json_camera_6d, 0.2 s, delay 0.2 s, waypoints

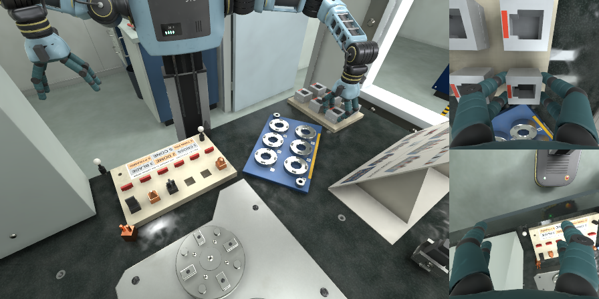R -417 -168 594, 2 70 71, 96 -22 19, 112, tips 19 -66 131, 19 66 131, -19 66 131, -19 -66 131. L 419 -137 825, 2 70 71, 53 60 -60, 45, tips 19 30 130, 19 -31 131, -19 -30 131, -19 30 131. Base. Camera 548, -2 -70 -71
{"right": {"position": [-0.417, -0.168, 0.594], "rotation": [-0.289, -0.679, 0.675, 0.957, -0.221, 0.187], "gripper": 0.112, "thumb": [0.019, -0.066, 0.131], "index": [0.019, 0.066, 0.131], "middle": [-0.019, 0.066, 0.131], "ring": [-0.019, -0.066, 0.131]}, "left": {"position": [0.419, -0.137, 0.825], "rotation": [0.846, -0.392, 0.361, 0.532, 0.596, -0.601], "gripper": 0.045, "thumb": [0.019, 0.030, 0.130], "index": [0.019, -0.031, 0.131], "middle": [-0.019, -0.030, 0.131], "ring": [-0.019, 0.030, 0.131]}, "base": [0.000, 0.000, 0.000]}

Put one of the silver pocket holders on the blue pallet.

{"right": {"position": [-0.417, -0.168, 0.594], "rotation": [-0.289, -0.678, 0.676, 0.957, -0.221, 0.187], "gripper": 0.112, "thumb": [0.019, -0.066, 0.131], "index": [0.019, 0.066, 0.131], "middle": [-0.019, 0.066, 0.131], "ring": [-0.019, -0.066, 0.131]}, "left": {"position": [0.402, -0.166, 0.770], "rotation": [0.934, -0.268, 0.237, 0.357, 0.660, -0.661], "gripper": 0.030, "thumb": [0.019, 0.011, 0.125], "index": [0.019, 0.000, 0.120], "middle": [-0.019, 0.000, 0.120], "ring": [-0.019, 0.001, 0.120]}, "base": [0.000, 0.000, -0.001]}
